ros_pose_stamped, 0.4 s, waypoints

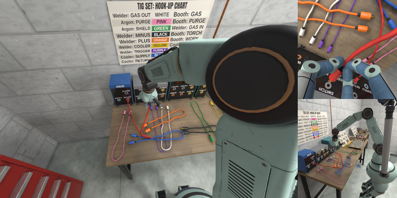R 474 146 194, 18 0 -98, 1 100 0, 1, tips 0 -14 146, 2 2 146, -7 4 142. Base. Head -8 46. Camera 52 199 685, 69 -10 -72, -14 -99 0
pose: {position: {x: 0.4740, y: 0.1459, z: 0.1939}, orientation: {x: 0.004, y: 0.996, z: 0.001, w: 0.089}}
gripper: {position: 0.0008}
thumb: {thumb_x: 0.0000, thumb_y: -0.0144, thumb_z: 0.1460}
index: {index_x: 0.0018, index_y: 0.0024, index_z: 0.1461}
middle: {middle_x: -0.0065, middle_y: 0.0045, middle_z: 0.1420}
base: {forward: 0.0000, left: 0.0000, turn_left: 0.000}
head: {pan: -0.138, tilt: 0.803}

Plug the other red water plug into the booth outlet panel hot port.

pose: {position: {x: 0.5367, y: 0.1372, z: 0.1089}, orientation: {x: 0.006, y: 0.996, z: 0.001, w: 0.094}}
gripper: {position: 0.0233}
thumb: {thumb_x: 0.0000, thumb_y: 0.0108, thumb_z: 0.1300}
index: {index_x: -0.0275, index_y: -0.0162, index_z: 0.1174}
middle: {middle_x: 0.0147, middle_y: -0.0083, middle_z: 0.1250}
